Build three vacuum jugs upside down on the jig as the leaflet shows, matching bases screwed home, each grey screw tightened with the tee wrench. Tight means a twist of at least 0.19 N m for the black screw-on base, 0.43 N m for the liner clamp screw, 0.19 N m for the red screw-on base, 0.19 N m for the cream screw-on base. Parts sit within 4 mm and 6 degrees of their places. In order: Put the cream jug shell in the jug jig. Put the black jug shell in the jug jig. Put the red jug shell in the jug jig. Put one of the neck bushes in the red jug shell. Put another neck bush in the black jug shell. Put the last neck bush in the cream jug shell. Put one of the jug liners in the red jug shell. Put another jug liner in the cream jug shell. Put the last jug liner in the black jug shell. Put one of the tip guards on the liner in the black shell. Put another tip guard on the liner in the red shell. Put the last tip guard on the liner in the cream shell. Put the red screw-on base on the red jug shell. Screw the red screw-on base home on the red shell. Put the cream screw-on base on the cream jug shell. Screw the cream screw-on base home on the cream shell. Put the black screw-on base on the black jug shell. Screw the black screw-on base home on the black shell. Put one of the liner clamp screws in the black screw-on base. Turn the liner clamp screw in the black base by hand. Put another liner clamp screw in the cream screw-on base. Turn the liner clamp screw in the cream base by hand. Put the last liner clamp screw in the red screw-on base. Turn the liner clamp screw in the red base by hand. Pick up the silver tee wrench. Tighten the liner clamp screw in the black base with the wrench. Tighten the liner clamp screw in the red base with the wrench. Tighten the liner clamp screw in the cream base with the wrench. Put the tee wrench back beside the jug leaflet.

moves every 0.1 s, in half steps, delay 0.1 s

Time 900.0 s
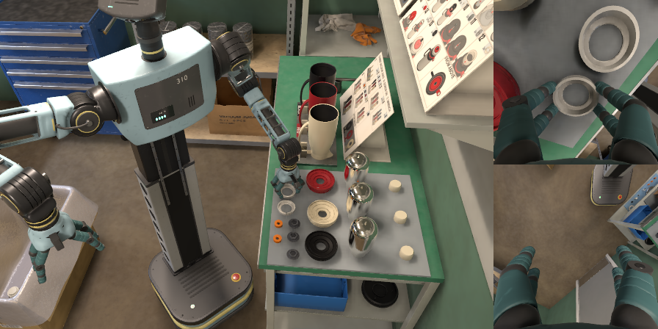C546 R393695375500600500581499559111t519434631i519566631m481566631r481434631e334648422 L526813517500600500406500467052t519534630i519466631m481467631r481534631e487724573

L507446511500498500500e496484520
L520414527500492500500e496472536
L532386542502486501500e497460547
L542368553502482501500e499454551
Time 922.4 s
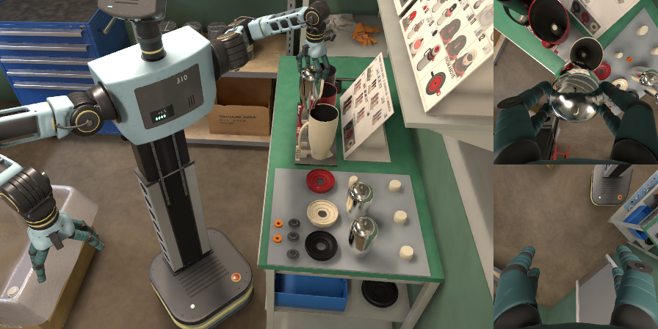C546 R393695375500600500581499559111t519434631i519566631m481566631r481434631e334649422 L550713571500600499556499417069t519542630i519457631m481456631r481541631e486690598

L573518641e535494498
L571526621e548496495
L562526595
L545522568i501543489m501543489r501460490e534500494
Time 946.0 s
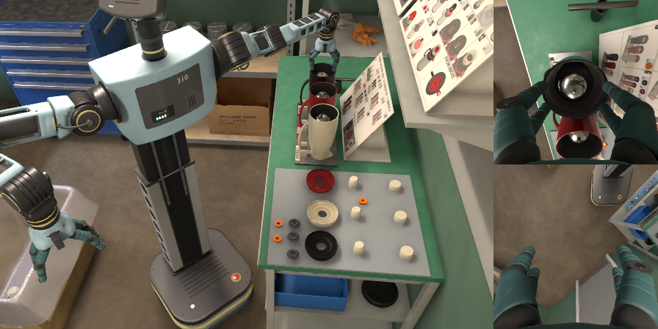C546 R394695375500600500581500559111t519434631i519566631m481566631r481434631e334649422 L572753639502600501598499480077t519545631i519452631m481454632r481545631e513693589

Lr500501500
Lt499500501
hold
Lt499500500
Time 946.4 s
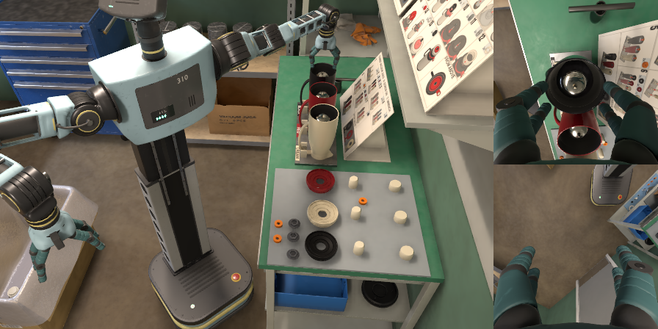C546 R394695375500600500581500559111t519434631i519566631m481566631r481434631e334649422 L572750639502600501598499480077t519547631i519453631m481454632r481546631e512692589

hold
hold
L500498500
L501498498
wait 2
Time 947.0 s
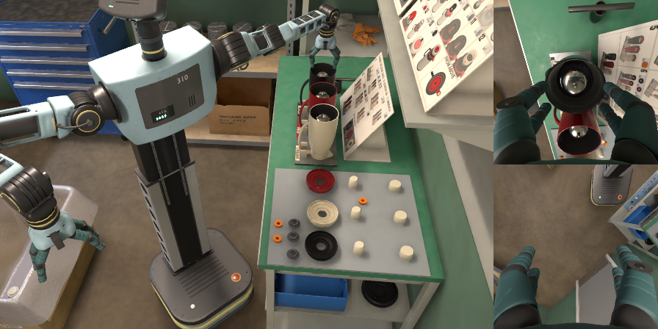C546 R394695375500600500581500559111t519434631i519566631m481566631r481434631e334649422 L572750639502600501598499480077t518546631i519453631m481454632r481546631e512692589

hold
L501492483t500496500i500503500m500502500r500497500
L505486463500502500500t500488500i500511500m500511500r500489500
L512480422500504500500t500488500i500511500r500489500
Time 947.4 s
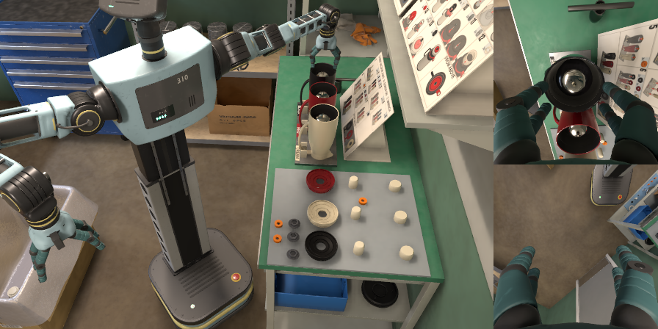C546 R394695375500600500581500559111t519434631i519566631m481566631r481434631e334649422 L572750637502600501598499481074t518544631i519454631m481454632r481545631e512693589

L519478386499506502500t500488500i500511500m500511500r500489500
L523482356497508500500t500488500i500512499m500511499r500488499e468558482
L526488340497510500500t500488500i500512500m500512500r500488500e477548484
L529496332497510500500t500489500i500512500m500512500r500488500e487536484
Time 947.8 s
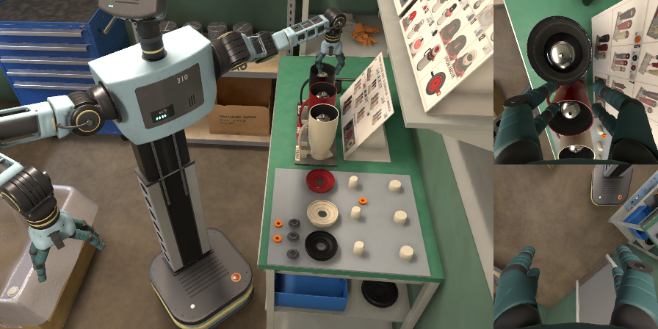C546 R394695375500600500581500559111t519434631i519566631m481566631r481434631e334649422 L576747620502600502597499477044t518528631i519468631m481468631r481531631e506700589

L529500330496510502500t500495500i500511500m500511500r500490500e499522486
L529502330496508502500t500496500i500505500m500506500r500495500e509506492
L528502331496508502500t500499500
L528502331496510502500t500493498i500508497m500508497r500492497
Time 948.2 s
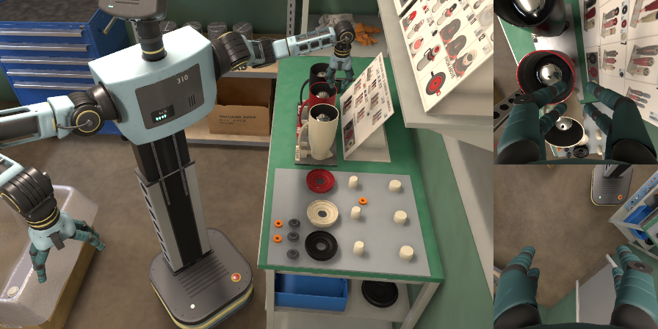C546 R394695375500600500581500559111t519434631i519566631m481566631r481434631e334649422 L581746593502600502596499472025t518520631i519479631m481479631r481521631e505704586

L528500331496510502500t500499500i500501500m500501500r500499500e544490484
L529500330497510500500t500496499i500508498m500508498r500493498e553486479
L528506331497508500500t500502501i500498501m500498501r500502501e561484473
L527526335497508500500
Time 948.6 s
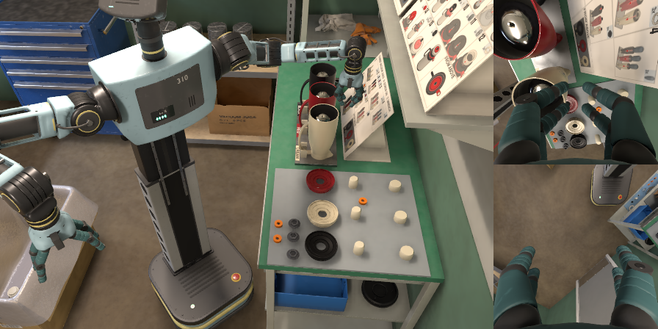C546 R394695375500600500581500559111t519434631i519566631m481566631r481434631e334649422 L586747565501600502594500467017t518516630i519484630m481484630r481516630e511703584

L526548345497508500500i500497501
L526574355497508500500
L523592366497508500500
L523602371496506499500e554518425
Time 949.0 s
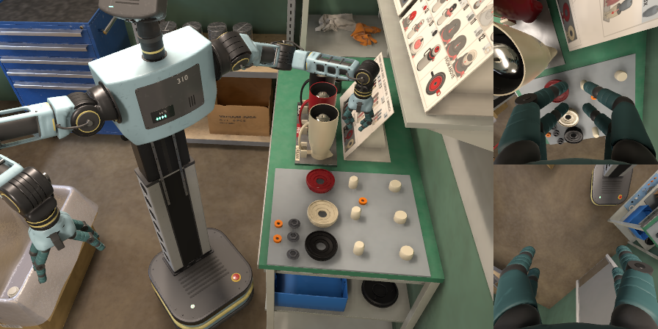C546 R394695375500600500581500559111t519434631i519566631m481566631r481434631e334649422 L590755540500600502593501463021t518518631i519481631m481481631r481519631e522702577

L522606376496506499500e545534410
L522608376497506497500e537546393
L522606376497506497500e529550376
L521596383498506496500
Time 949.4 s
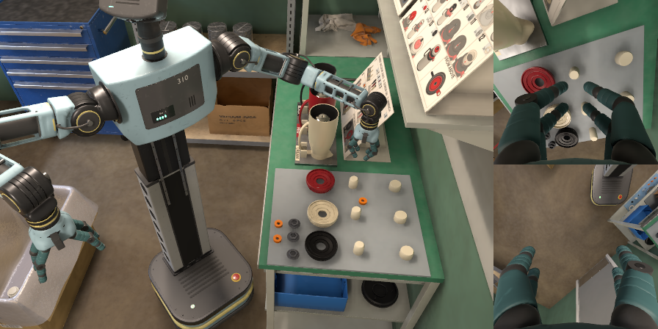C546 R394695375500600500581500559111t519434631i519566631m481566631r481434631e334649422 L594773520499600501592502460021t518518631i519481631m481481631r481519631e530706563

L520584394498506496500
L515562419498506496500
L509542445
L504524470
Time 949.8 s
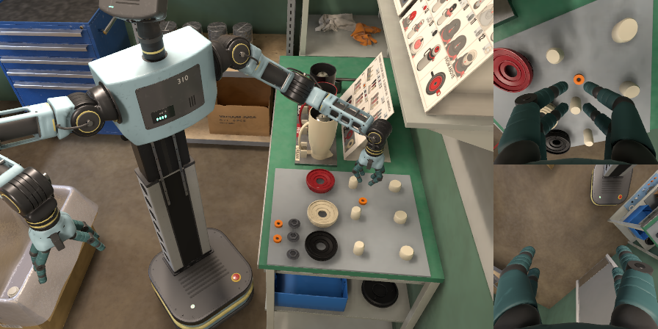C546 R394695374500600500581500559111t519434631i519566631m481566631r481434631e334649422 L597786504499600500590501457021t518518631i519481631m481481631r481519631e533711544

L500512487500502497500
hold
hold
hold
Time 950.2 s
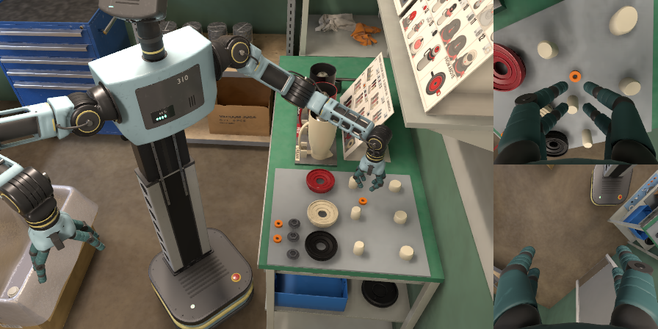C546 R394695375500600500581500559111t519434631i519566631m481566631r481434631e334649422 L597788501500600500590500456021t518518631i519481631m481481631r481519631e534712539

hold
hold
L497498503
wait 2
L499500504
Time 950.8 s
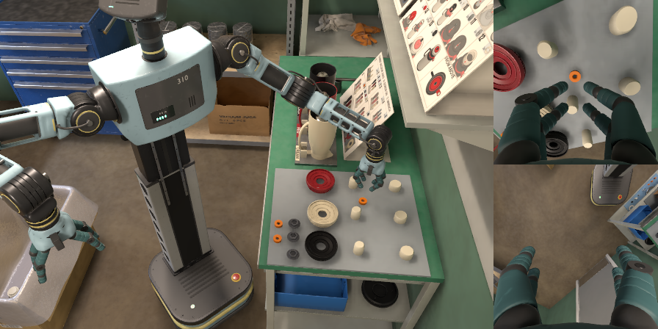C546 R394695375500600500581500559111t519434631i519566631m481566631r481434631e334649422 L597788501500600500590500456021t518518631i519481631m481481631r481519631e534712539

hold
hold
hold
R497500503
R497510503e502506501 L499508502e500510497
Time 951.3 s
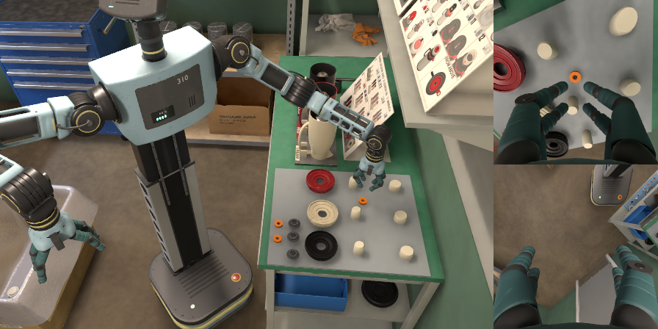C546 R394695375500600500581500559111t519434631i519566631m481566631r481434631e334649422 L597789501500600500590500456021t518518631i519481631m481481631r481519631e534712539

R497526503e502522501 L499524502e500528497
R497544503e502540501 L499544502e499544494
R499558502e500552500 L497558500e501552493
R499562502e501556498 L497562500e500554490
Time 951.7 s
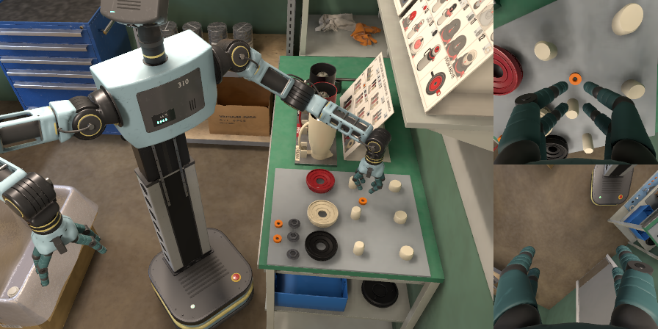C546 R394699375500600500581500559111t519434631i519566631m481566631r481434631e334652422 L597793502500600500590500456021t518518631i519481631m481481631r481519631e534715539

R499558502e501554498 L497558500e501552493
R497550503e500550500 L499548502e501550498
R497534503e502540501 L499534502e502546504
Le502530504
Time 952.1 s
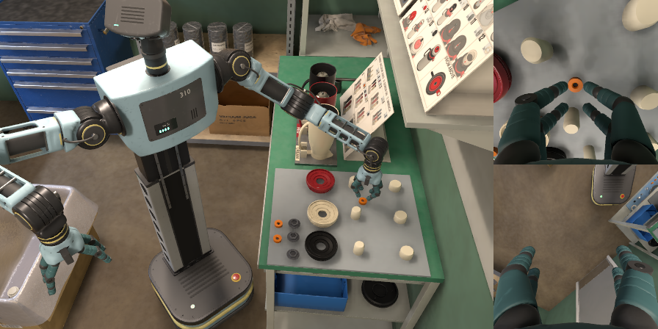C546 R394709375500600500581500559111t519434631i519566631m481566631r481434631e334661422 L597802501500600500590500456021t518518631i519481631m481481631r481519631e534724538

hold
hold
hold
L497510503500498500500
L497520503
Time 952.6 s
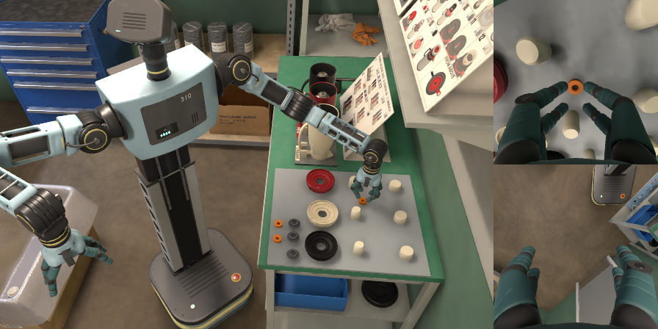C546 R394710375500600500581500559111t519434631i519566631m481566631r481434631e334664422 L597804501500600500590500456021t518518631i519481631m481481631r481519631e534728539

L497534503502496501500
L497540503
L499538502
L499530502t500495500i500504500m500505500r500496500
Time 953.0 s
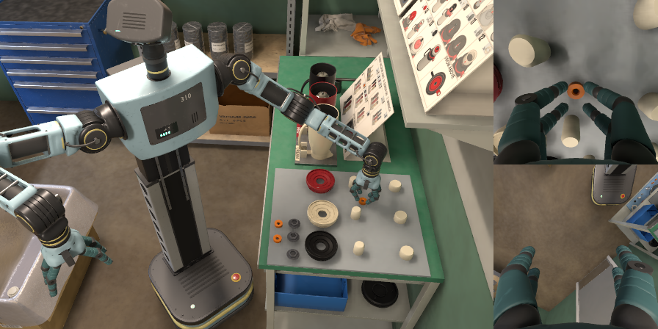C546 R394710375500600500581500559111t519434631i519566631m481566631r481434631e334664422 L597809502499600500591501458021t518518631i519481631m481481631r481519631e534728536

L499518502
L499508502498502499500t500495500i500505500m500505500r500496500
Lt500495500i500505500m500505500r500496500
L497500503500504500500t500495500i500504500m500505500r500496500
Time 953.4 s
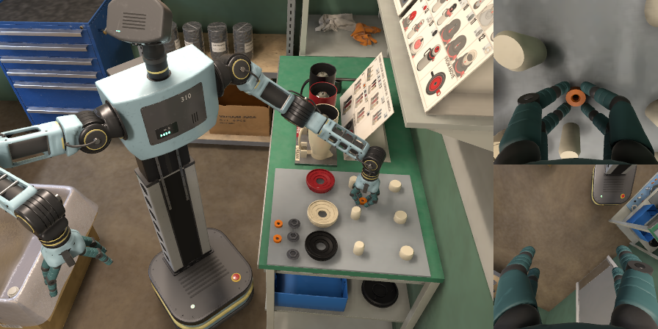C546 R394710375500600500581500559111t519434631i519566631m481566631r481434631e334664422 L597813502499600500591501458013t518514631i519485631m481485631r481515631e534728533

Lt500495500i500505500m500505500r500496500
Lt500495500i500505500m500505500r500496500
L499500502t500494500m500505500r500496500
Li500505500m500506499r500495500
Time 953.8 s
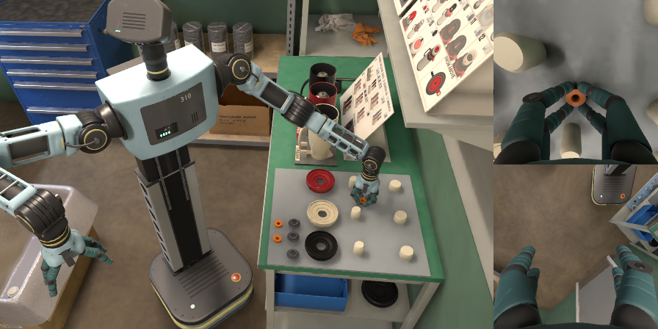C546 R394710375500600500581500559111t519434631i519566631m481566631r481434631e334664422 L597813502500600500590501456003t518509632i519490631m481489632r481511631e534728533

Li500505500r500495500
Lm500505499r500495500
Lt500494498i500505498m500506498r500495498
Lt500491496i500510495m500511495r500490495
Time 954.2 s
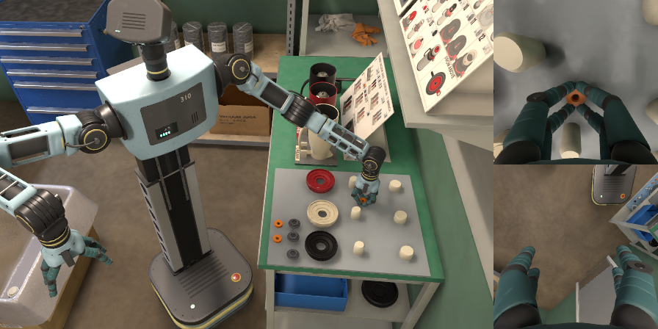C546 R394710375500600500581500559111t519434631i519566631m481566631r481434631e334664422 L597812502500600501590500456000t519507632i519492632m481492632r481509632e534728533

Lt500492496r500491495
hold
hold
hold
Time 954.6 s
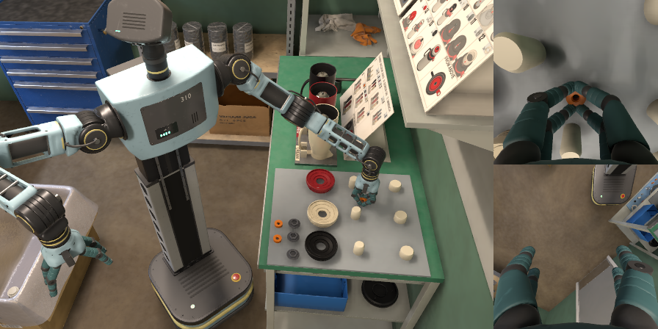C546 R394710375500600500581500559111t519434631i519566631m481566631r481434631e334664422 L597813502499600501590501456000t520503631i519494631m481494631r481507631e534728533

L499480502
L499456507
L506420531498496499500
L508392559498494499500
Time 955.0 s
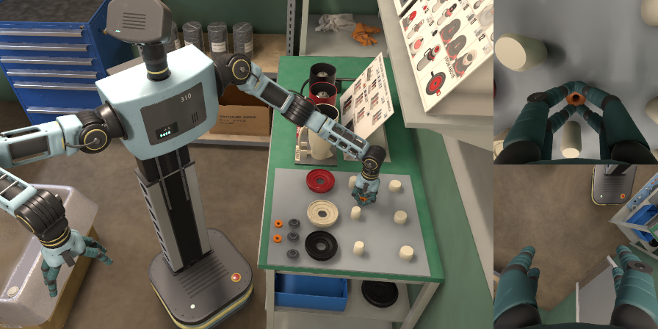C546 R394710374500600501581500559111t519434631i519566631m481566631r481434631e334664422 L597810502500600501590501456000t520504630i519494631m481494631r481507631e534728535

L513376588500490500500e502468608
L513372607499490502500e500456607
L514372618500488503500e498448600
L515374624500488503500e495440594
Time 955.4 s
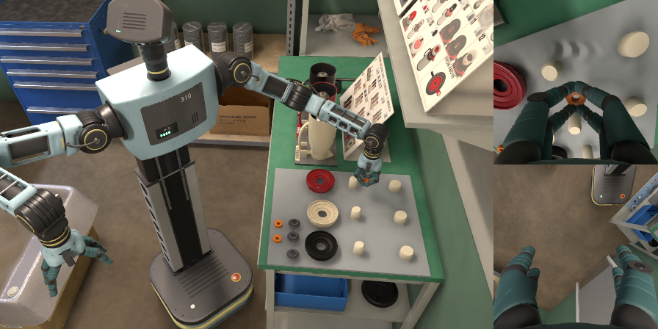C546 R394710375500600501581499559111t519434631i519566631m481566631r481434631e334664422 L599793513501600500592499461000t520503630i519494631m481494631r481507631e534724552

L511374625500488503500e490440588
L505374626502488501500e485446578
L502374626502488501500e479456566
L498376628502486501500e480468553
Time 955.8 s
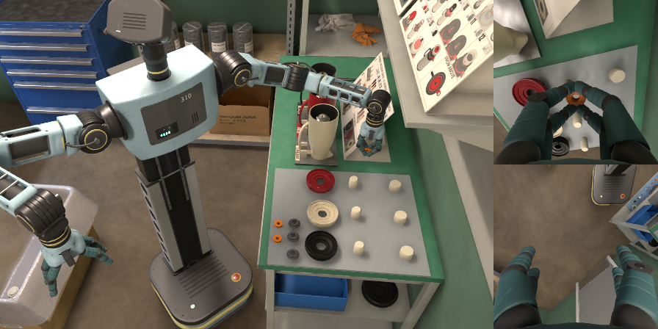C546 R394710375500600501581499559111t519434631i519566631m481566631r481434631e334664422 L601773533500600499594500467000t520503630i519494631m481494631r481507631e532715567

L494386635502486501500
L490402644502484501500
L482430657502484501500
L476456667502482501500
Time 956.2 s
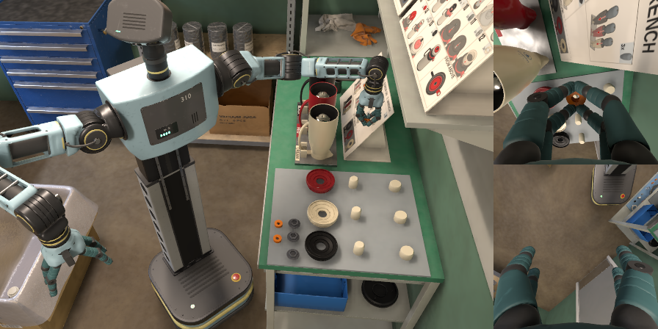C546 R394710375500600501581499559111t519434631i519566631m481566631r481434631e334664422 L601754554501600499597499474000t520503630i519494631m481494631r481507631e528711575

L467476672502480501500e461490541
L458484673503480503500e461486541
L451488672504480501500
L445488670503480500500
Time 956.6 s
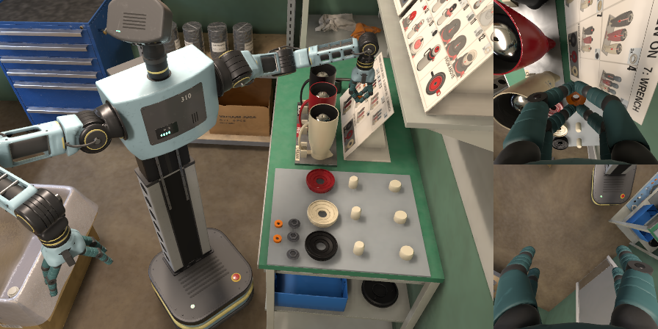C546 R394710375500600501581499559111t519434631i519566631m481566631r481434631e334664422 L597749581500600498599500484000t520503630i519494631m481494631r481507631e522710582

L437490668503480500500
L431492666503482500500
L425496663503482500500
L421500658502482501500e478480521
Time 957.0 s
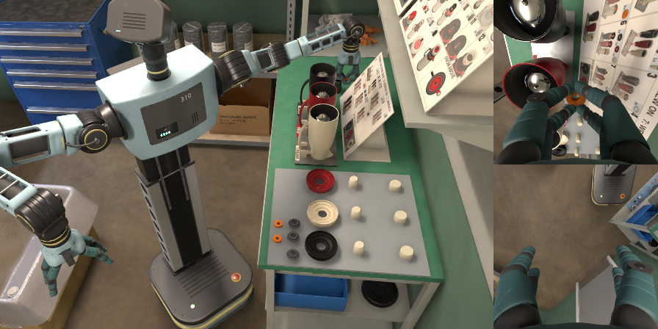C546 R394710375500600500581499559111t519434631i519566631m481566631r481434631e334664422 L588747607500600499600500495000t520503630i519494631m481494631r481507631e516708587

L423512644502482501500
L428524622503484503500
L443528591
L459524562504492501500
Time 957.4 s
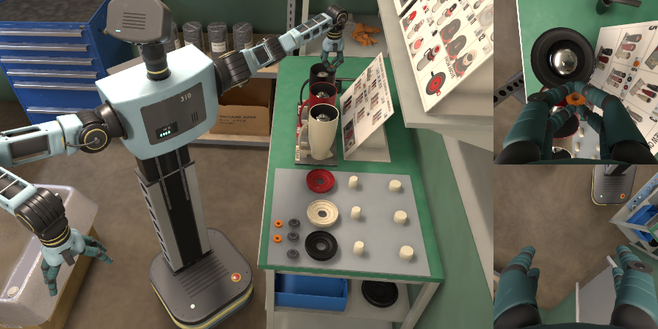C546 R394710375500600500581499559111t519434631i519566631m481566631r481434631e334664422 L576748631500600498600500504000t520503630i519494631m481494631r481507631e513704590

L475516536503496500500
hold
hold
hold
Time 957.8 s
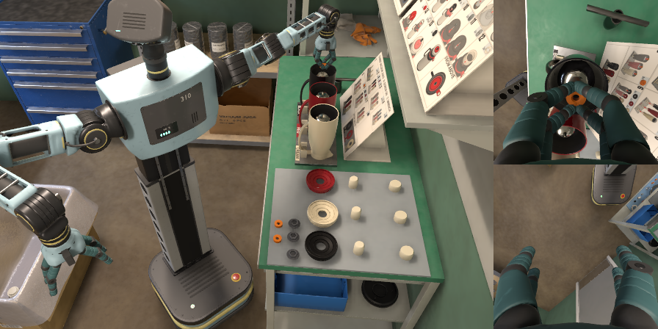C546 R394710375500600500581500559111t519434631i519566631m481566631r481434631e334664422 L571751639500600499600500507000t520503630i519494631m481494631r481507631e512703591

hold
L500508500
L501518498
L501530498
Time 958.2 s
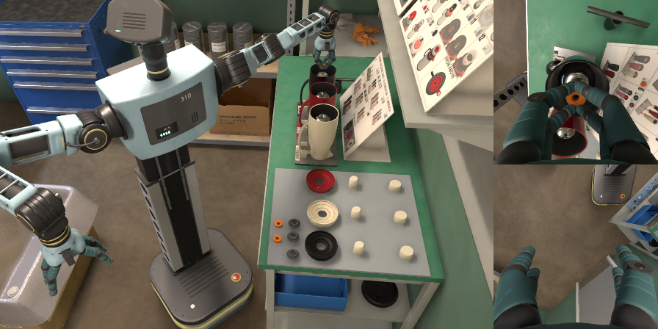C546 R394710375500600500581500559111t519434631i519566631m481566631r481434631e334664422 L571752639500600500600500508000t520503630i519494631m481494631r481507631e512703591

L500538497
L498538499
L498534499r500492497
Lt499500499i500503498m500503498r500497498
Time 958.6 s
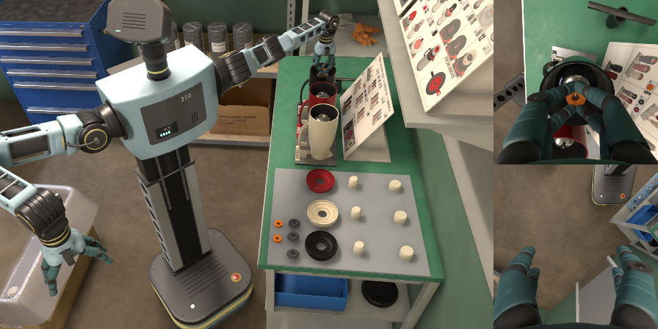C546 R394710375500600500581500559111t519434631i519566631m481566631r481434631e334664422 L571758639500600500600500508000t520503630i519494631m481494631r481507631e512704591

L498508499501502498500t499509501i500494500m500494500r500505500
L497498500t499514500i500488500m500488500r500510500
L497490500t499514501i500487501m500487501r500511501
L497478500t499510500i500489500m500488500r500510500
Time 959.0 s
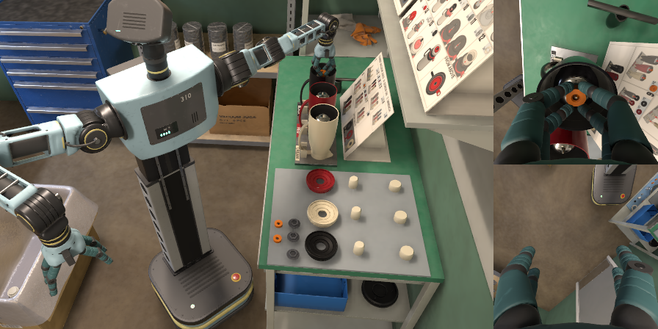C546 R394710375500600500581500559111t519434631i519566631m481566631r481434631e334664422 L571760639500600500600500507010t519514631i519487631m481488631r481513631e512705590

L499466502t500503500i500495500m500495500r500504500
L500456500i500499500m500499500
L498454499
L498466499t500499500m500501500
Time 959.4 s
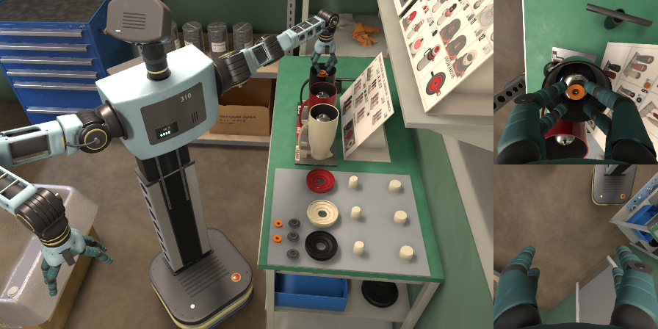C546 R394710375500600500581500559111t519434631i519566631m481566631r481434631e334664422 L571754639501600500600499507023t519519631i519481631m481480631r481519631e511704591

hold
hold
hold
hold
hold
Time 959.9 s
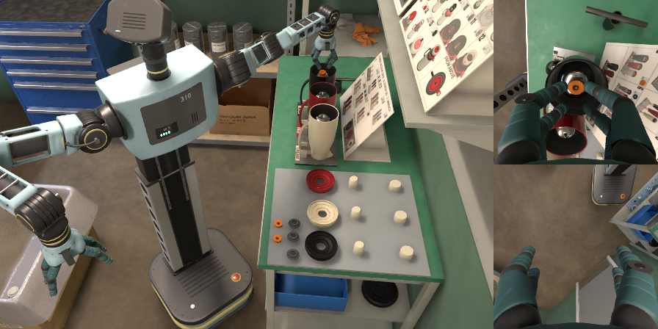C546 R394710375500600500581500559111t519434631i519566631m481566631r481434631e334664422 L571751639500600500600500507021t519519631i519481631m481481631r481519631e511703592

hold
L500498497
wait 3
L498492483500496500500e494516498
L498486462500492500500
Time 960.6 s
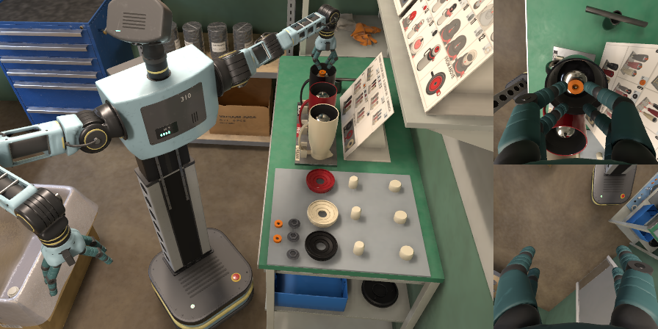C546 R394710375500600500581500559111t519434631i519566631m481566631r481434631e334664422 L571751639500600500600500507021t519519631i519481631m481481631r481519631e511703592

L496476424499484502500
L494472388499478502500
L489474359499470502500e450562492
L485484342498466499500e447552495
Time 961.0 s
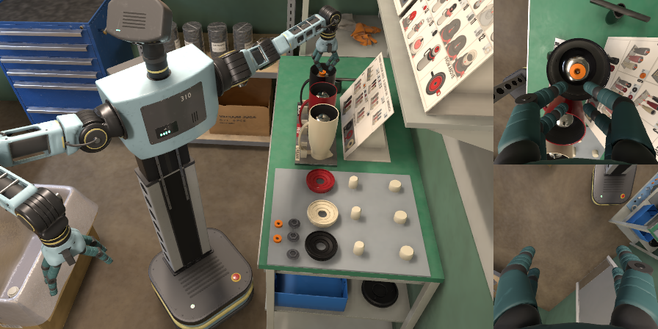C546 R394710375500600500581500559111t519434631i519566631m481566631r481434631e334664422 L571748629500600501599500514021t519519631i519481631m481481631r481519631e506709591

L481492334497464500500e449536499
L477498330496464502500e456526500
L471500331496464502500e463516501
L464502333494464501500e468506505
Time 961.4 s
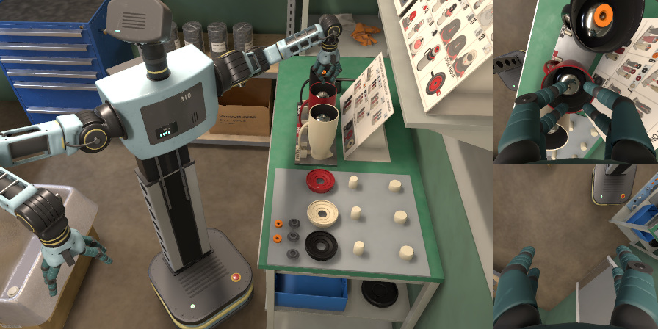C546 R394710375500600500581500559111t519434631i519566631m481566631r481434631e334664422 L569746604501600502595498532021t519519631i519481631m481481631r481519631e498717591

L460502335494462501500e476504504
L454502335493462502500e487498503
L454502335495462503500e503500500
L453502337495462503500e517500496
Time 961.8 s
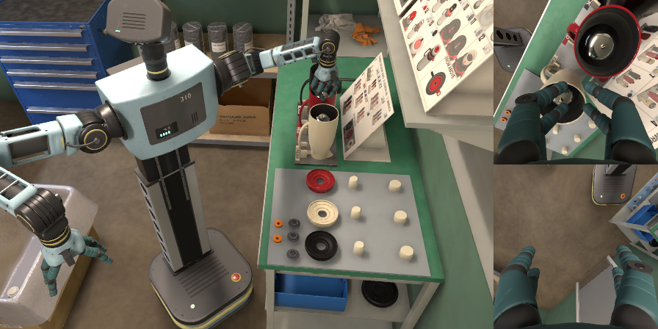C546 R394710375500600500581500559111t519434631i519566631m481566631r481434631e334664422 L564746577501600502586498551021t519519631i519481631m481481631r481519631e493718591

L452510338496462502500e525494498
L449522341496464502500e534496494
L446544352496466502500
L441566361496468502500
